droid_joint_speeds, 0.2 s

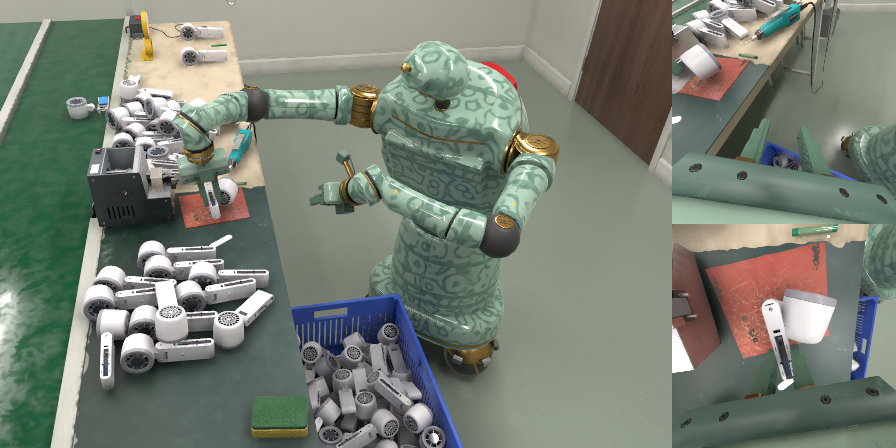R joints 125 48 -80 67 149 -140 23, 668 -381 815, -9 7 -99, -78 61 11, 19. L joints 112 11 -80 99 119 -59 150, 504 -168 800, -19 -76 -62, -83 46 -31, 38. Torso joints 38. Camera 1566 538 1685, -68 -42 -60, -55 84 3

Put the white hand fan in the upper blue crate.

[0.02, 0.14, 0.14, 0.58, -0.24, 0.03, -0.18, 1.00, -0.22, -0.09, 0.08, -0.25, -0.25, 0.45, 0.09, 0.65, 0.000]
